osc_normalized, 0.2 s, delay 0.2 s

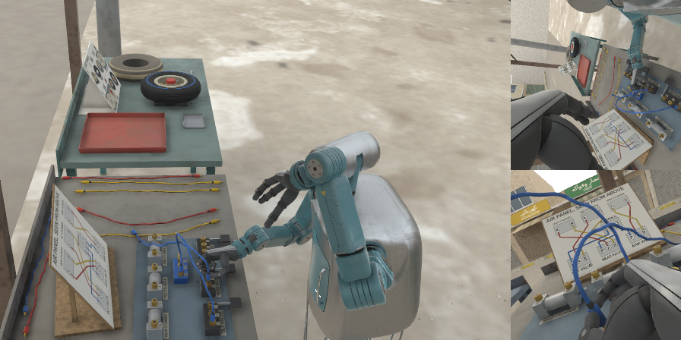R 485 -55 917, 39 83 -40, 91 -40 6, 1, tips 19 35 106, 19 59 108, 7 45 62. L 388 277 1392, 58 5 -81, 0 100 6, 96, tips 15 12 123, 21 -106 124, 4 -106 125. Base. Camera 622 1417 2153, -15 -86 -49, -99 14 7

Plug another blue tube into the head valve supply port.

[0.000, 0.001, -0.017, 0.000, 0.007, -0.007, 1.00, 0.000, 0.000, 0.000, 0.000, 0.000, 0.000, 0.000, 0.000, 0.000, 0.000, 0.000, 0.000, 0.000, 0.000, 0.000, -1.00, 0.000, 0.000, 0.000, 0.000, 0.000, 0.000, 0.000, 0.000, 0.000, 0.000, 0.000, 0.000]
